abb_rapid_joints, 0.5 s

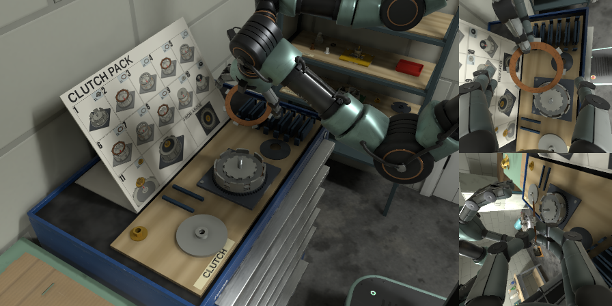R joints 46 -10 46 51 -95 84, 599 57 194, -16 83 -53, 21 -49 -84, 0, tips 0 -8 145, 12 7 146, -12 7 146. L joints 27 0 95 31 -105 3, 580 126 202, 22 -49 -84, -95 9 -29, 126, tips 0 73 145, 12 -72 147, -12 -72 146. Torso joints 943. Base. Camera 302 886 757, 29 -69 -67, -92 -40 1
T_ROB_R: MoveAbsJ [46.2,-10.1,46.0,51.2,-94.5,83.6], vmax, fine, tool0;
T_ROB_R: g_MoveTo 0.0;
T_ROB_R: Set_thumb [0.0,-7.5,145.0];
T_ROB_R: Set_index [11.5,6.5,146.5];
T_ROB_R: Set_middle [-11.5,6.7,145.8];
T_ROB_L: MoveAbsJ [26.9,0.5,95.2,31.1,-105.2,3.1], vmax, fine, tool0;
T_ROB_L: g_MoveTo 126.1;
T_ROB_L: Set_thumb [0.0,73.4,145.1];
T_ROB_L: Set_index [11.5,-72.3,146.5];
T_ROB_L: Set_middle [-11.5,-72.1,146.4];
Set_torso [942.5];
Set_base [0.0,0.0,0.0];

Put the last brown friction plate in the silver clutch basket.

T_ROB_R: MoveAbsJ [46.1,-10.1,46.1,51.2,-94.6,83.6], vmax, fine, tool0;
T_ROB_R: g_MoveTo 0.1;
T_ROB_R: Set_thumb [0.0,12.1,133.9];
T_ROB_R: Set_index [11.5,-10.0,138.5];
T_ROB_R: Set_middle [-11.5,-7.9,138.6];
T_ROB_L: MoveAbsJ [25.5,-3.4,91.7,25.4,-100.9,1.1], vmax, fine, tool0;
T_ROB_L: Set_thumb [0.0,73.3,145.1];
T_ROB_L: Set_index [11.5,-71.4,146.3];
T_ROB_L: Set_middle [-11.5,-72.2,146.0];
Set_base [-0.1,0.2,0.0];
